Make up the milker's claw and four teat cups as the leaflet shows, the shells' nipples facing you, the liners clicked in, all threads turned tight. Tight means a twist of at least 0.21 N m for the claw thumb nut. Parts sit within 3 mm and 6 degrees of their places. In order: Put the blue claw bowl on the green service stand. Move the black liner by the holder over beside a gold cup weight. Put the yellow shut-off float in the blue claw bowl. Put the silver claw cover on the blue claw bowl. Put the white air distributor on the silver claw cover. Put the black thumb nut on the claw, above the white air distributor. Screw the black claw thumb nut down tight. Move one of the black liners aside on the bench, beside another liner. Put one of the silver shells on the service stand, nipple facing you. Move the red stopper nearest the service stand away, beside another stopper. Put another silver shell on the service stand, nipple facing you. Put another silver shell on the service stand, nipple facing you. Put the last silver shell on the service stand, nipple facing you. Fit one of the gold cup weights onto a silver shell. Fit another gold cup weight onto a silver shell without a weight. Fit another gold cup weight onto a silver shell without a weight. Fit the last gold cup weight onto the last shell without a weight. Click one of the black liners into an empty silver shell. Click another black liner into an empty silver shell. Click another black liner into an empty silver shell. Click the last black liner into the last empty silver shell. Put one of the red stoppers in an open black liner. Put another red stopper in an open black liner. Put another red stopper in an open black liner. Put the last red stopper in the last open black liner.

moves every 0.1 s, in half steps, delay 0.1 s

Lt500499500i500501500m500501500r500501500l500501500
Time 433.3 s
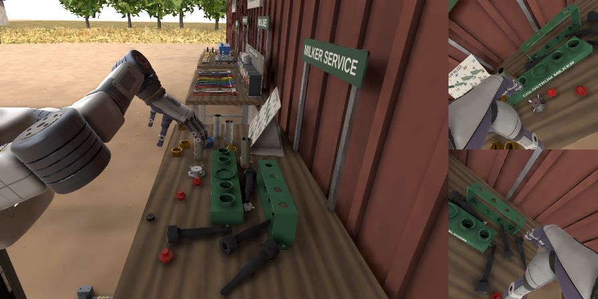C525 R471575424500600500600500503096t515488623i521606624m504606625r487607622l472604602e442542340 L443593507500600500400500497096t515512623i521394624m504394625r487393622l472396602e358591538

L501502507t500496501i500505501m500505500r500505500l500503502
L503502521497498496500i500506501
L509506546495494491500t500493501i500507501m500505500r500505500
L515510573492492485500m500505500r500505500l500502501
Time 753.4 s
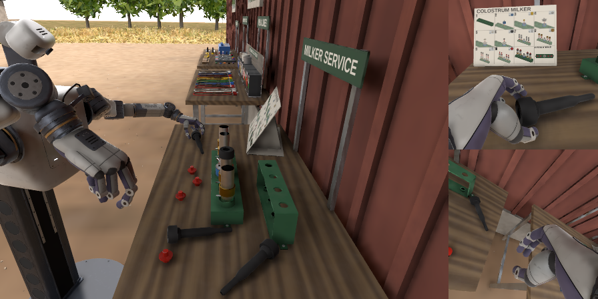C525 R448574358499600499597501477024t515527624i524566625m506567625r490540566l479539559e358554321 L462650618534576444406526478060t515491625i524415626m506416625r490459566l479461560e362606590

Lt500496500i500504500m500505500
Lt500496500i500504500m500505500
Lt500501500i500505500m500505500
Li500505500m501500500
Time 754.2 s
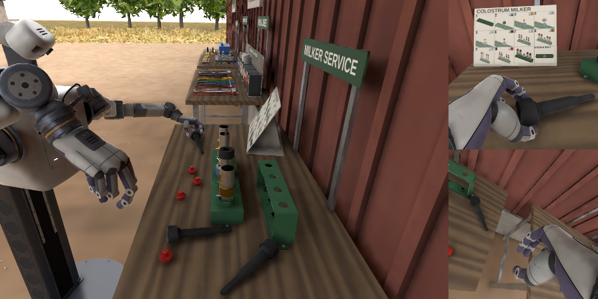C525 R448574358499600499597501477024t515527624i524566625m506567625r490540566l479539559e358554320 L462649618534576444406526478052t515490625i524424626m506421626r490459566l479461560e362606590

Lt503464491i498517495m500518494
Lm499515495r500500497
Lt502465490i498520495m499518494r500500497l501500498
Ll501499498
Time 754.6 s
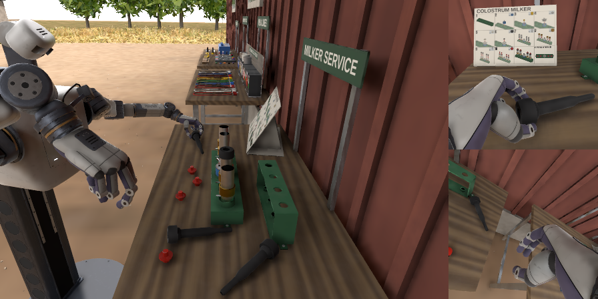C525 R448574358499600499597501477024t515527624i524566625m506567625r490540566l479539559e358554320 L462650618534576444406526478042t515484624i524427625m506426624r490459563l479461557e362606590

Lt503468491m500516495r500500497l501499498
Lm500514496r500500497l500500498
L500492500t503476495i499512497m500509498l500500498
L500480500t503479496i499510498m499507499r499499497l500500498
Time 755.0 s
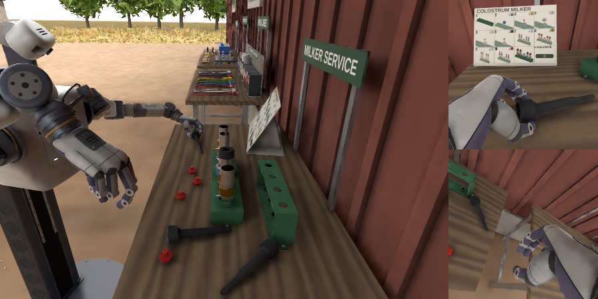C525 R448574358499600499597501477024t515527624i524566625m506567625r490540566l479539559e358554320 L462650618534576444406526478036t514481624i524431625m507431624r491460560l479460554e362606590

L500458500502500501500l500499498
L501434498504500500500m499507498
L504418491516504499500t503474493i498517496m499514496r500499499l500499499
L507418479536510499500t503471492i498518495m500515495r500499499
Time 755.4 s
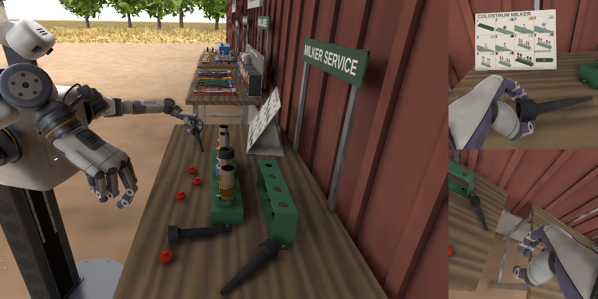C525 R448574358499600499597501477024t515527624i524566625m506567625r490540566l479539559e358554321 L462642618534577445406526478035t515480624i524430625m506430625r490459557l479459552e359603591

L512428470548514500500t504468490i498520494m500516495l500499499
L513432467555516501500t504466489r500499499
L513436467557516500500r500499499
L513438467557516500500
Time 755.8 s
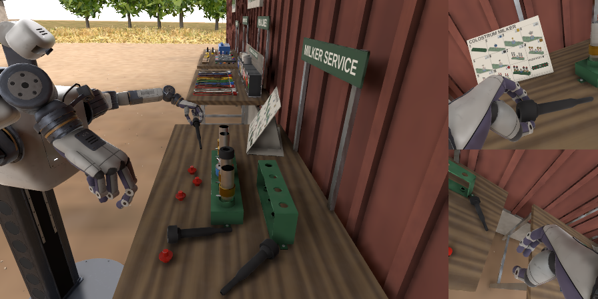C525 R448574358499600499597501477024t515527624i524566625m506567625r490540566l479539559e358554320 L464627614530590468405530495032t514480624i524433625m507433624r490458556l478458551e354593593

L513438467555516499500
L513438467555516499500
L513440467555516499500
L513442467555516501500
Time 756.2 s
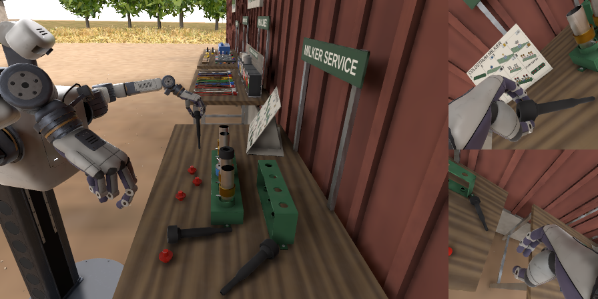C525 R448574358499600499597501477024t515527624i524566625m506567625r490540566l479539559e358554321 L466615608528596503405527517031t514479624i524433625m507433625r490457556l478458551e352585594

L514440465555516501500t506466489e509476504
L517436459557516500500e515480505
L521432450555514499500e528482506
L526426439553514500500
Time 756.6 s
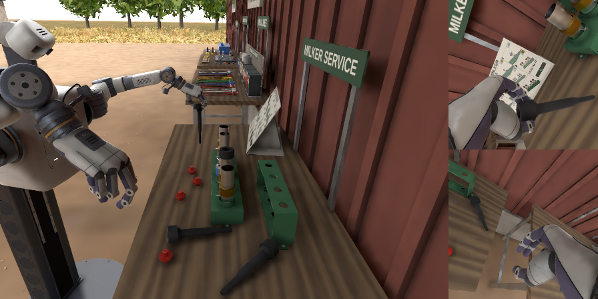C525 R448574358499600499597501477024t515527624i524566625m506567625r490540566l479539559e359554321 L469602602530588537408516537031t515479624i524433625m507433625r490457556l478458551e354579594

L532424431544512501500
L537426425530508501500
L540430419518506500500
L541434416509502500500
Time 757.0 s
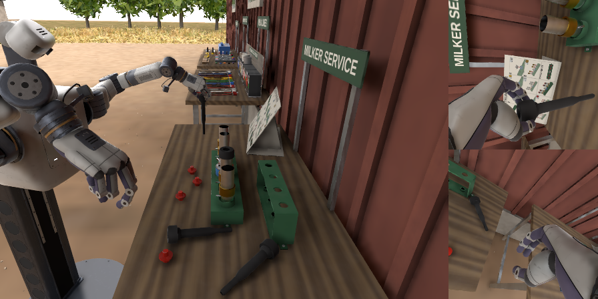C525 R448574358499600499597501477024t515527624i524566625m506567625r490540566l479539559e359554321 L476586590533573559412502547031t516479624i524433625m507433625r490457556l478458551e365575596

L542436414
L545436413
L545436413
L545436413
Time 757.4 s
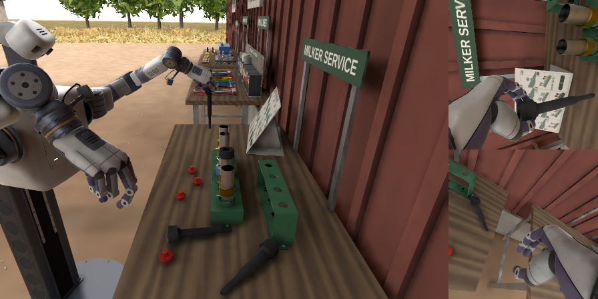C525 R448574358499600499597501477024t515527624i524566625m506567625r490540566l479539559e359554321 L484573573534571562412500548031t516479624i524433625m507433625r490457556l478458551e386573596

L544436415
L542436414e612474449
L541446417e598470446
L539458421
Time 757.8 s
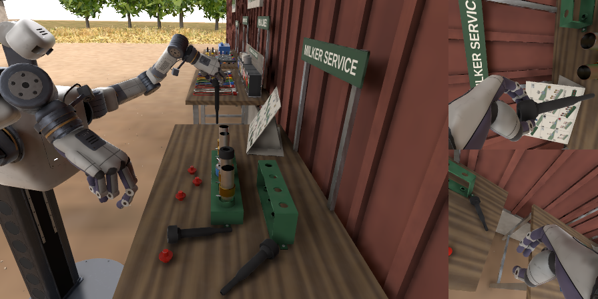C525 R448574358499600499597501477024t515527624i524566625m506567625r490540566l479539559e359554321 L494560555534571562412500548031t516479624i524433625m507433625r490457556l478458551e411570587

L531484439
L516508470
L505520494
hold
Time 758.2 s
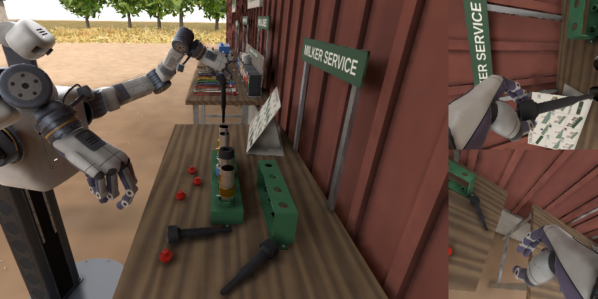C525 R448574357499600499597501477024t515527624i524566625m506567625r490540566l479539559e359554321 L500556543534571562412500548031t517479624i524433625m507433625r490457556l478458551e423567579

hold
hold
hold
L502510496
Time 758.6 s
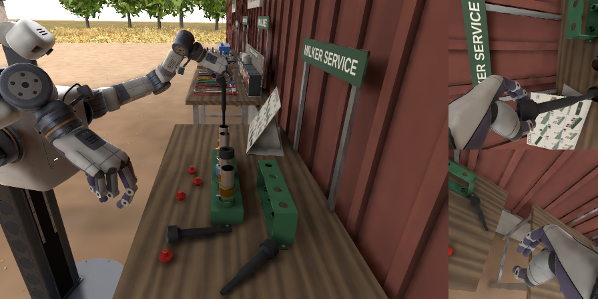C525 R448574358499600499597501477024t515527624i524566625m506567625r490540566l479539559e359554321 L500557543534571562412500548031t517479624i524433625m507433625r490457556l478458551e423567580

L504522495501500503500t502467489
L504540495
L502554496
L500570500
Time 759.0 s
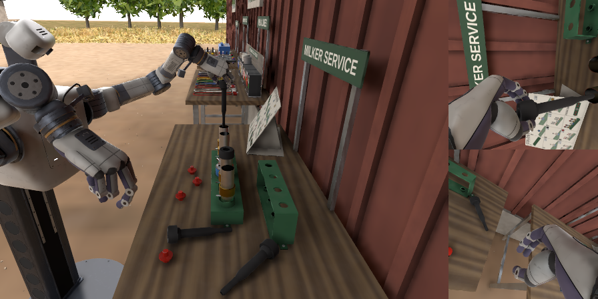C525 R448574358499600499597501477024t515527624i524566625m506567625r490540566l479539559e358554321 L501562542533571562412499548031t516478624i524433625m507433625r490457556l478458551e422569580

L499578502
L499582502
L500582500t502474493i498514496m499511496
L501580498t502477494i498513497m499510497
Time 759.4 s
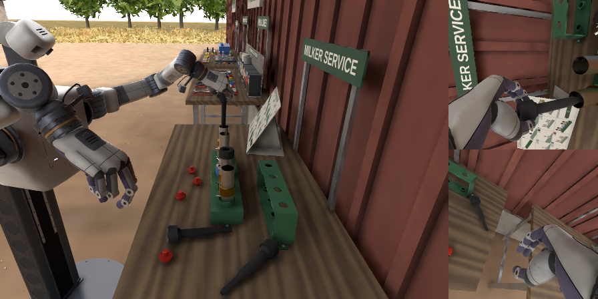C525 R448574358499600499597501477024t515527624i524566625m506567625r490540566l479539559e358554321 L500577542533571562412499548031t516478624i524433625m507433625r490457556l478458551e417573584

L500574500
L498560499
L498544499
L500536500
